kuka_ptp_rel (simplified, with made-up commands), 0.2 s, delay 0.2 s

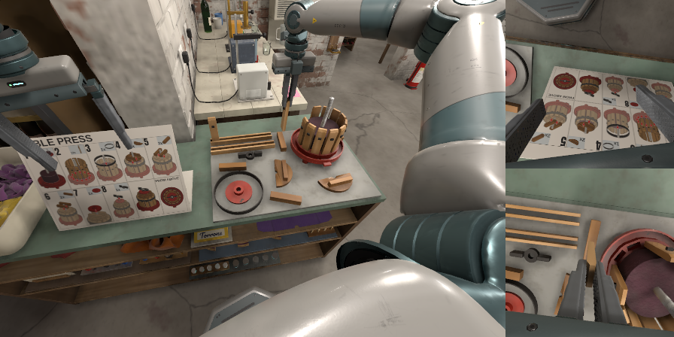R joints 115 52 -118 83 -74 84 44, 655 -437 221, 0 1 -100, -30 -95 -1, 11. L joints 112 35 -88 111 -68 97 -103, 520 143 334, 0 0 -100, 0 100 0, 128. Torso joints 669. Base. Camera 126 -35 610, 58 -28 -76, -44 -90 0

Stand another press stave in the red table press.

R: PTP_REL {A1 -0.41, A2 1.91, A3 -0.76, A4 0.61, A5 -0.96, A6 -0.99, A7 5.25}
R: GRIP(0.0)
L: PTP_REL {A1 -0.03, A2 0.01, A3 -0.01, A4 -0.05, A5 -0.02, A6 0.01, A7 -0.06}
